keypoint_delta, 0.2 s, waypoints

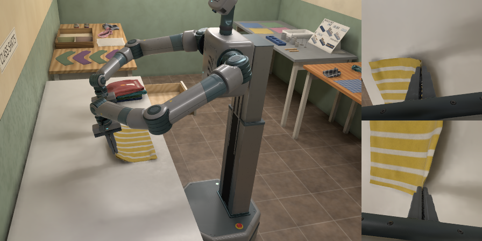R -361 959 1681, 21 98 1, -95 21 -24, 3. L -289 958 1390, 20 98 9, -95 21 -23, 3. Base. Camera 1805, 2 49 87, 100 -4 0

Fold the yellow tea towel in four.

R475517493494501498503499500 L474517494496501498504499500 B500500500
